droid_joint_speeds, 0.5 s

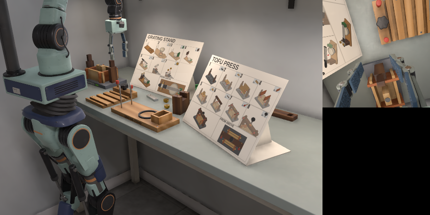R joints -14 24 -8 110 4 47 105, 478 66 190, 0 0 -100, -98 18 0, 68. Torso joints 453. Base. Camera -849 -1223 612, 74 57 -37, 59 -80 -5

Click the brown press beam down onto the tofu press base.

[0.00, 0.00, 0.00, 0.00, 0.00, 0.00, 0.00, 0.51, 0.000, -0.014, -0.127, 0.003]
